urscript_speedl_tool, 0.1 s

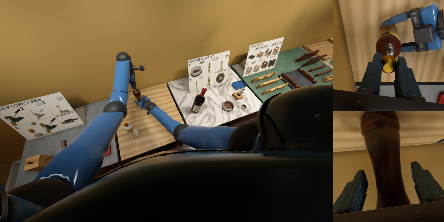R -231 801 538, -56 50 66, -76 0 -64, 70. L -239 638 550, 1 100 0, 15 0 -99, 24. Base. Camera 897, 0 88 47, 100 0 0

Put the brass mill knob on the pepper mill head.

speedl(in_tool([-0.014, -0.001, 0.032, 0.00, 0.00, 0.00]), a=5) # right
rq_move(174) # right
speedl(in_tool([-0.004, 0.003, -0.001, 0.00, 0.00, -2.05]), a=5) # left
rq_move(255) # left
set_base([0.000, 0.000, 0.00])
